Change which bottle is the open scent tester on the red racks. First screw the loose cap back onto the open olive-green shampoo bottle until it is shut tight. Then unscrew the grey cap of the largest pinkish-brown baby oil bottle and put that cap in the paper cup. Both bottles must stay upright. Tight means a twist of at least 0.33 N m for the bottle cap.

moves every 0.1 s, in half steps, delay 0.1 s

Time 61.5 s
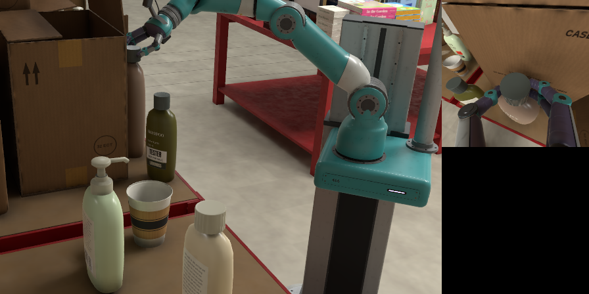C524 R452600614443550435425500566037t500475622i510525623m490526623e549581638

hold
hold
R500488500
R500476500
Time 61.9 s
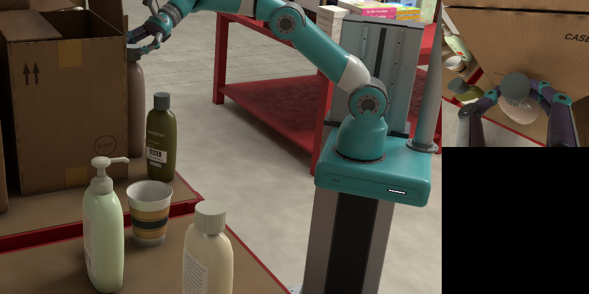C524 R452599614443550435425500566037t500475622i510525623m490526623e549581638

R500470500
R502470497
R516476479500502500500
R535484458
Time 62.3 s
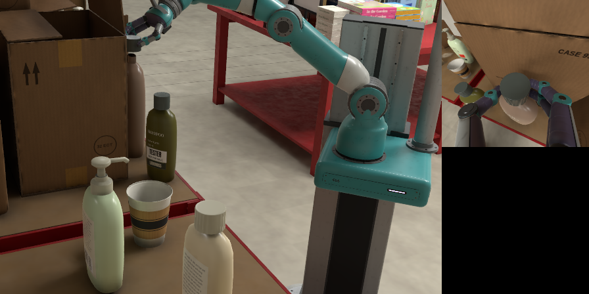C524 R453593613443550435425500566037t500475622i510525623m490526623e547583638

R550496432500504500500
R553508415
R548516405501502498500
R542522400501502498500
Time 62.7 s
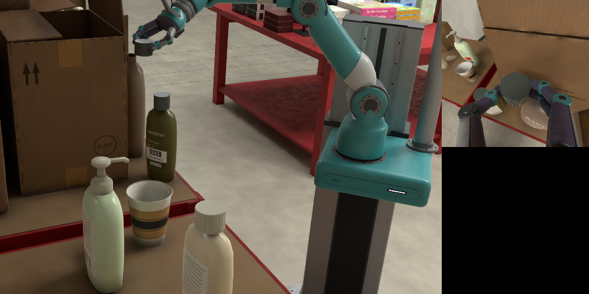C524 R462593599441550437427500568037t500475622i510525623m490526623e560569631

R535526399501504498500
R531530398
R524532398501502498500
R518534399502502497500
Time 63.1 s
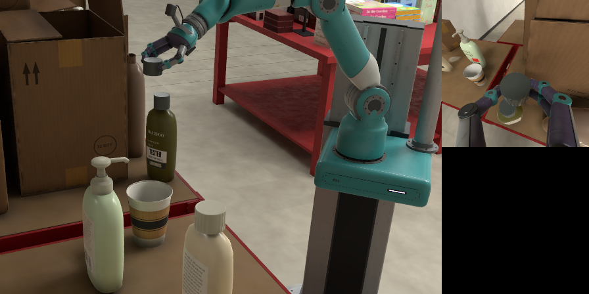C524 R469599577440551438428500570036t500475622i510525623m490526623e568564623

R515536400502502497500
R514538399504502498500
R512540398504502498500
R511542400
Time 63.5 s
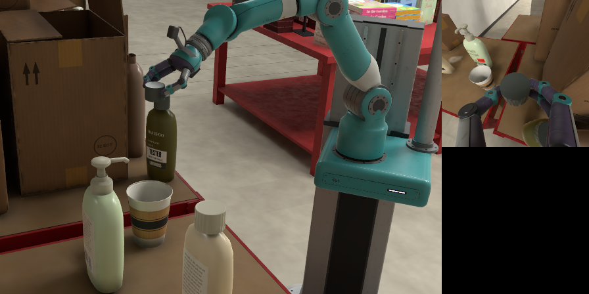C524 R472606556440553441430500571036t500475622i510525623m490526623e568565614

R511542400501502498500
R513542401502504497500
R513542401
R514544402501502498500
